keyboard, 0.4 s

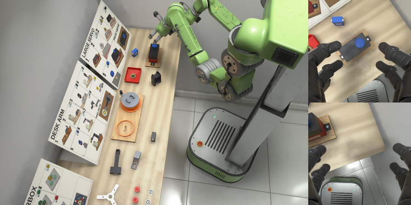R 125 1122 1167, -42 88 23, 47 -1 88, 108, tips 18 -62 147, 18 62 147, -18 62 147, -18 -62 147. L -7 1087 1056, -32 89 32, 71 0 71, 59, tips 18 38 147, 18 -37 147, -18 -38 147, -18 38 147. Base. Camera 1276, -2 86 50, 100 3 0

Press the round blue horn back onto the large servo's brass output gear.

esc
